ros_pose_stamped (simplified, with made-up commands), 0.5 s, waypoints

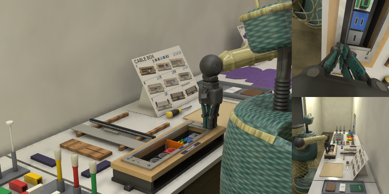R 476 -160 93, -1 0 -100, 99 14 -1, 7. Base. Camera -620 964 698, 77 -57 -30, -60 -80 -2
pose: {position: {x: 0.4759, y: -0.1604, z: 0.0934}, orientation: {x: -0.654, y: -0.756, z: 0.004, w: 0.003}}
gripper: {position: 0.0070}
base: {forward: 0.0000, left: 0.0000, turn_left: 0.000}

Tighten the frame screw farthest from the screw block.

pose: {position: {x: 0.4765, y: -0.1604, z: 0.0933}, orientation: {x: -0.672, y: -0.740, z: 0.004, w: 0.004}}
gripper: {position: 0.0172}
base: {forward: 0.0008, left: 0.0001, turn_left: -0.001}
